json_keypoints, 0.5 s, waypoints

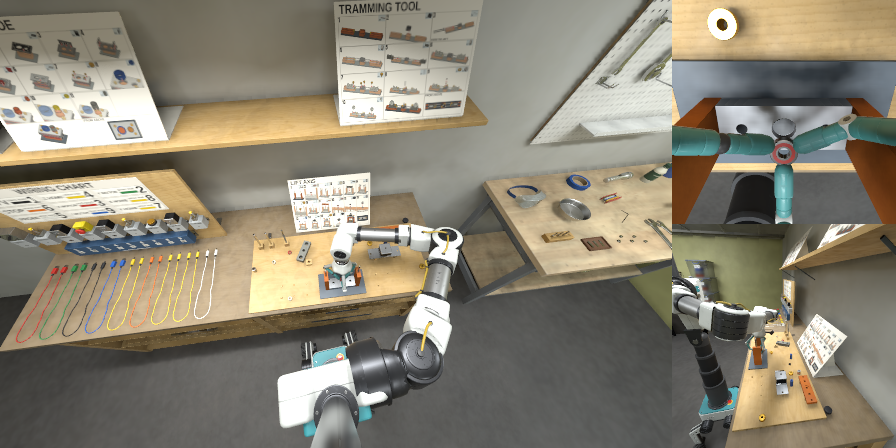R 373 -118 53, -14 1 -99, -56 -82 7, 17, tips 0 -15 166, 14 7 166, -12 7 166. Base. Camera 50 -23 1088, 53 -11 -84, -21 -98 0
{"arm": {"points": [390.0, -118.8, 171.7, 383.5, -102.5, 51.5, 362.6, -133.1, 54.2], "thumb": [0.0, -15.1, 166.3], "index": [13.5, 7.3, 166.3], "middle": [-12.5, 7.2, 166.4]}, "base": [0.0, 0.0, 0.000]}

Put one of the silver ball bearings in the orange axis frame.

{"arm": {"points": [392.1, -118.9, 148.9, 381.6, -108.6, 29.3, 369.0, -127.0, 30.9], "thumb": [0.0, -12.6, 164.7], "index": [10.2, 4.9, 164.3], "middle": [-8.7, 4.8, 164.2]}}
